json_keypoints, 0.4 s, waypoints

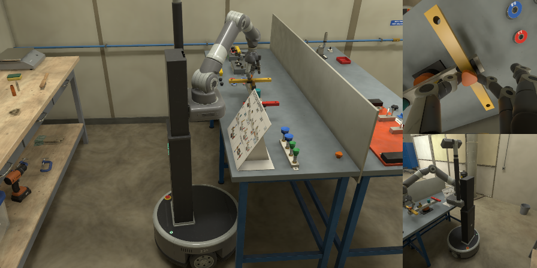R 463 497 159, 0 0 -100, 59 81 0, 28, tips 0 -27 175, 30 97 175, 0 24 177, -30 96 176. Base. Camera -216 -1758 1078, 12 85 -51, 99 -15 -1
{"arm": {"points": [463.6, 497.3, 279.2, 449.3, 478.0, 159.2, 477.6, 516.6, 159.2], "thumb": [0.0, -27.4, 175.1], "index": [30.3, 96.7, 175.3], "middle": [0.0, 23.8, 176.5], "ring": [-30.3, 96.2, 176.0]}, "base": [0.0, 0.0, 0.000]}

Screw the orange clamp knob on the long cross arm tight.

{"arm": {"points": [463.2, 496.2, 279.9, 446.6, 494.7, 159.9, 479.3, 497.6, 159.9], "thumb": [0.0, 1.1, 163.2], "index": [30.3, 94.2, 176.3], "middle": [0.0, -15.2, 157.6], "ring": [-30.3, 95.2, 176.4]}, "base": [0.1, 0.1, 0.000]}
